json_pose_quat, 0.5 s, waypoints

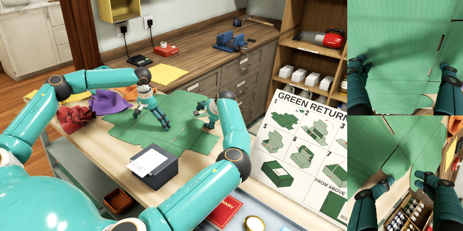R 772 -84 896, 43 53 -73, 43 59 68, 42, tips 0 -32 146, 12 28 147, -12 28 146. L 662 114 872, 15 1 -99, -1 100 1, 126, tips 0 83 141, 12 -86 140, -12 -82 142. Base. Camera -128 -489 1555, 71 44 -55, 51 -86 -2
{"right": {"position": [0.772, -0.084, 0.896], "rotation": [0.128, 0.294, 0.883, 0.344], "gripper": 0.042, "thumb": [0.000, -0.032, 0.146], "index": [0.012, 0.028, 0.147], "middle": [-0.012, 0.028, 0.146]}, "left": {"position": [0.662, 0.114, 0.872], "rotation": [0.075, -0.006, 0.997, 0.005], "gripper": 0.126, "thumb": [0.000, 0.083, 0.141], "index": [0.012, -0.086, 0.140], "middle": [-0.012, -0.082, 0.142]}, "base": [0.000, 0.000, 0.000]}

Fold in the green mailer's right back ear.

{"right": {"position": [0.771, -0.074, 0.896], "rotation": [0.121, 0.294, 0.882, 0.348], "gripper": 0.046, "thumb": [0.000, -0.035, 0.147], "middle": [-0.012, 0.028, 0.147]}, "left": {"position": [0.662, 0.114, 0.863], "rotation": [0.073, -0.003, 0.997, 0.024], "index": [0.012, -0.082, 0.142]}}
